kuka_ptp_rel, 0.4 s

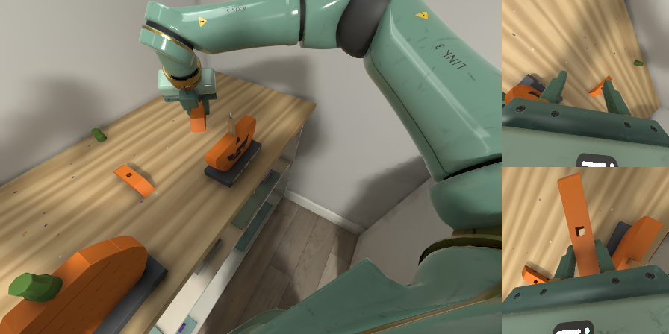R joints 118 20 -105 86 -128 95 59, 630 -108 162, 39 -13 -91, -35 -94 -1, 33. L joints 125 66 -84 121 136 -123 -15, 473 308 269, 33 5 -94, 88 -37 29, 63. Torso joints 231. Base. Camera 182 -34 459, 56 -28 -78, -45 -89 0

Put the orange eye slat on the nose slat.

R: PTP_REL {A1 5.41, A2 -0.32, A3 -0.11, A4 5.33, A5 -0.03, A6 11.61, A7 13.89}
R: GRIP(23.3)
